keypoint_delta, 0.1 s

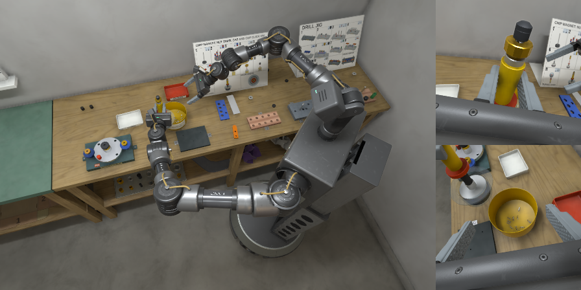R -111 1026 856, -76 64 -15, -20 0 98, 108. L -236 985 740, -9 21 97, 100 2 9, 28. Base. Camera 1244, 4 88 48, 100 -4 0

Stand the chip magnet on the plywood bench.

R496482498510514503510513503 L478502453474496497530498502 B500500500
